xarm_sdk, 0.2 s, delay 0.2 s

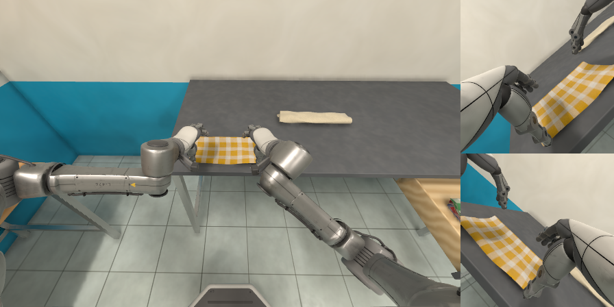R 595 -79 897, 39 13 -91, 87 29 41, 98, tips 9 -6 134, 25 109 135, 7 108 135, -12 109 132. L 604 112 896, 39 -12 -91, -87 27 -41, 99, tips 9 7 134, 25 -109 136, 7 -108 135, -12 -109 131. Base. Head 0 48. Camera 133 1 1388, 67 0 -74, 0 -100 0
right.set_servo_cartesian([594.8, -78.6, 896.5, 155.7, 0.0, 108.4])
right.set_gripper_position(806)
right.move_thumb(9.3, -5.9, 134.0)
right.move_index(25.3, 108.9, 135.1)
right.move_middle(7.0, 108.4, 135.2)
right.move_ring(-11.7, 108.6, 131.8)
left.set_servo_cartesian([603.6, 111.7, 896.4, -156.0, 0.2, -107.3])
left.set_gripper_position(813)
left.move_thumb(9.2, 6.7, 133.8)
left.move_index(25.1, -108.9, 135.7)
left.move_middle(6.7, -108.4, 135.3)
left.move_ring(-11.5, -109.1, 131.3)
base.move(0.0, 0.0, 0.0)
head.move(-0.1, 48.0)

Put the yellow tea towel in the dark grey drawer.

right.set_servo_cartesian([593.9, -81.2, 885.3, 154.4, -0.1, 108.4])
right.set_gripper_position(827)
right.move_thumb(9.3, -8.1, 133.0)
right.move_index(25.3, 110.1, 135.1)
right.move_middle(6.9, 108.9, 135.1)
right.move_ring(-11.7, 111.0, 131.8)
left.set_servo_cartesian([601.5, 114.1, 884.9, -154.6, 0.0, -107.3])
left.set_gripper_position(827)
left.move_thumb(9.2, 7.9, 133.8)
left.move_index(25.0, -109.9, 135.7)
left.move_middle(6.6, -108.9, 135.2)
left.move_ring(-11.5, -109.4, 131.3)
base.move(-0.3, 0.0, 0.0)
